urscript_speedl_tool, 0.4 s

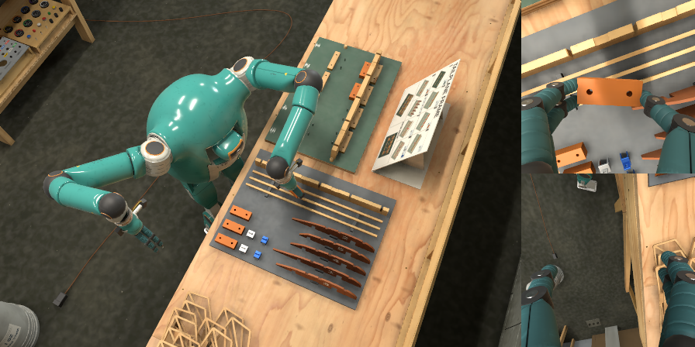R -470 1446 528, 5 100 -1, 84 -5 -55, 126, tips 0 -75 146, 12 74 147, -12 74 147. L 19 1566 741, 19 97 17, 67 0 -74, 73, tips 0 47 145, 12 -43 147, -12 -43 146. Base. Camera 1681, -5 89 45, 100 6 0

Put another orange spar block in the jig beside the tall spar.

speedl(in_tool([0.000, 0.000, 0.000, 0.00, 0.00, 0.00]), a=5) # right
rq_move(0) # right
set_thumb([0.000, 0.000, 0.000]) # right
set_index([0.000, 0.000, 0.000]) # right
set_middle([0.000, 0.000, 0.000]) # right
speedl(in_tool([0.225, -0.046, 0.056, -0.18, 0.01, 0.62]), a=5) # left
rq_move(138) # left
set_thumb([0.000, 0.000, 0.000]) # left
set_index([0.000, 0.000, 0.000]) # left
set_middle([0.000, 0.000, 0.000]) # left
set_base([0.000, 0.000, 0.000])
